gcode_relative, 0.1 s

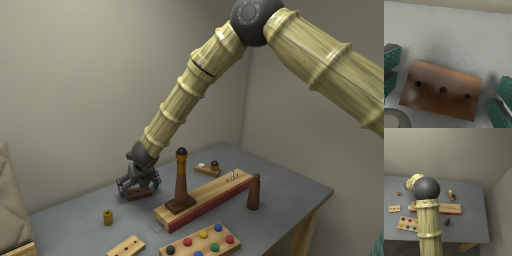R 892 -74 25, 49 -15 -86, -29 -96 0, 112. Camera 187 347 581, 66 -65 -36, -69 -72 3

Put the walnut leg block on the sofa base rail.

G91 G1 X0.4 Y0.0 Z-0.3
